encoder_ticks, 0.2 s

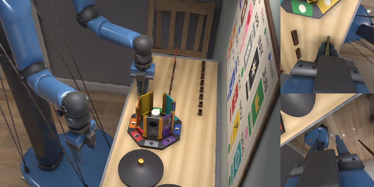R joints 40 -7 118 0 -111 -21, 310 -410 115, 0 0 -100, -34 -94 0, 54. L joints -32 9 88 0 -98 -58, 431 -6 55, 0 0 -100, -100 0 0, 18. Torso joints 840. Base. Camera 609 -1004 989, -13 71 -69, 98 18 0
2507,1965,3394,2049,785,1813,54,1679,2154,3054,2046,935,1390,18,840,0,0,2048

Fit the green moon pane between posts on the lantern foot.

2507,1965,3394,2049,785,1813,54,1680,2155,3044,2046,944,1390,0,840,0,0,2048
